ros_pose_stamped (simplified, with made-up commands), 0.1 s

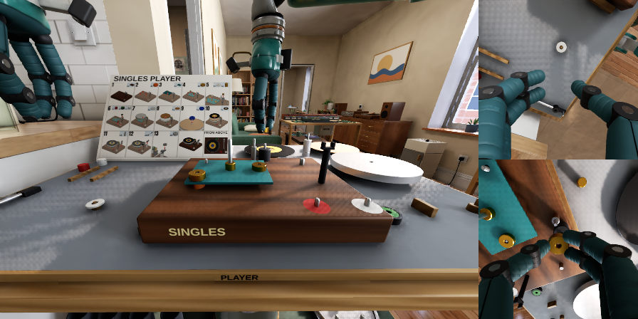R 542 -52 139, 1 0 -100, 94 -35 1, 15, tips 0 -18 145, 12 13 146, -12 14 147. L 417 263 175, 0 0 -100, -91 -42 0, 30, tips 0 24 146, 12 -23 147, -12 -23 147. Base. Head 0 19. Camera 192 0 178, 95 0 -32, 0 -100 0
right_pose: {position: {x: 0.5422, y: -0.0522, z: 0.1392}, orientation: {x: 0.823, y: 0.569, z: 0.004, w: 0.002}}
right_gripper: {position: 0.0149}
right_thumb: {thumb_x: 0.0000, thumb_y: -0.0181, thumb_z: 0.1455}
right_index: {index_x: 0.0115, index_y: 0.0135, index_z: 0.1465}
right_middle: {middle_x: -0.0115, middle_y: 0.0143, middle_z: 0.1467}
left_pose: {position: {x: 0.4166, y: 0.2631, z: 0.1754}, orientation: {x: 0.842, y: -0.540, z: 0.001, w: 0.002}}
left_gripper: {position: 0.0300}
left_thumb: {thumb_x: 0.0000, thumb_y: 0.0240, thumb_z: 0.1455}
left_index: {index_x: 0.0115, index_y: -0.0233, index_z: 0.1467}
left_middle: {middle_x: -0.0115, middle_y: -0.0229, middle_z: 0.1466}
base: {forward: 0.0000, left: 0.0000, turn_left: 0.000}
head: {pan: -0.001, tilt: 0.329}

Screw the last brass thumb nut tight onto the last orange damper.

right_pose: {position: {x: 0.5274, y: -0.0153, z: 0.1502}, orientation: {x: 0.735, y: 0.678, z: 0.003, w: 0.000}}
right_gripper: {position: 0.0004}
right_thumb: {thumb_x: 0.0000, thumb_y: -0.0097, thumb_z: 0.1425}
right_index: {index_x: 0.0115, index_y: 0.0067, index_z: 0.1438}
right_middle: {middle_x: -0.0115, middle_y: 0.0086, middle_z: 0.1448}
left_pose: {position: {x: 0.4167, y: 0.2630, z: 0.1755}, orientation: {x: 0.842, y: -0.540, z: 0.002, w: 0.002}}
left_gripper: {position: 0.0298}
left_thumb: {thumb_x: 0.0000, thumb_y: 0.0245, thumb_z: 0.1452}
left_index: {index_x: 0.0115, index_y: -0.0231, index_z: 0.1467}
left_middle: {middle_x: -0.0115, middle_y: -0.0227, middle_z: 0.1466}
